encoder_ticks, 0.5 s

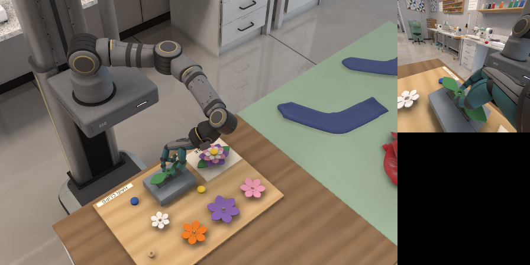R joints -58 92 -89 71 -140 -99 -31, 493 2 80, 24 -56 -79, -89 -45 5, 9, tips 13 24 104, 13 53 106, 5 38 56. Torso joints 540. Base. Camera 1142 -400 1083, -53 42 -74, 63 78 -1
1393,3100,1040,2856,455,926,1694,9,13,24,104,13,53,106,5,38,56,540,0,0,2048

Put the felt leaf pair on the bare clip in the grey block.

1402,3121,1060,2839,470,932,1720,0,14,30,103,14,48,104,5,38,56,540,0,0,2048
